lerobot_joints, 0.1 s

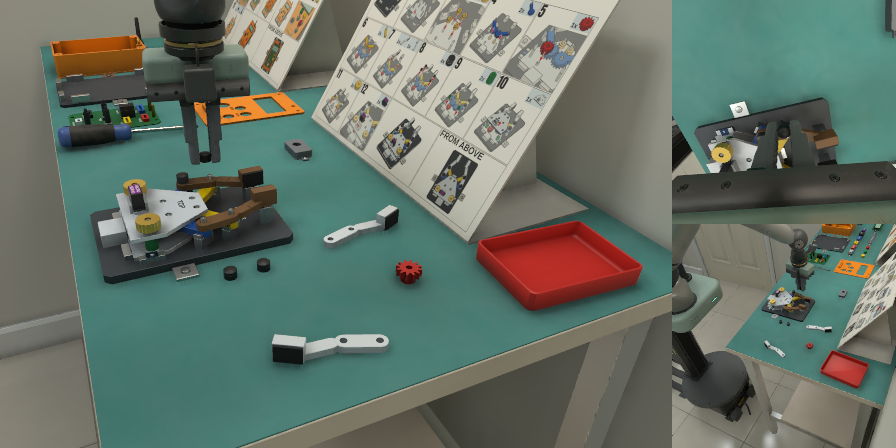R joints -15 37 16 90 -12 55 -47, 550 247 68, 0 0 -100, 99 -16 0, 13. Torso joints 489. Camera 410 -401 363, 38 77 -52, 90 -43 3
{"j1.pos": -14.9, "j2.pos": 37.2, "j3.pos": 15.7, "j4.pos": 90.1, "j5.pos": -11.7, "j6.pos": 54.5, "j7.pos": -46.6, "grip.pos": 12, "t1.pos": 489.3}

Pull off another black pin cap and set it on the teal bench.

{"j1.pos": -18.1, "j2.pos": 40.1, "j3.pos": 15.6, "j4.pos": 87.1, "j5.pos": -12.2, "j6.pos": 54.7, "j7.pos": -43.8, "grip.pos": 0, "t1.pos": 489.3}
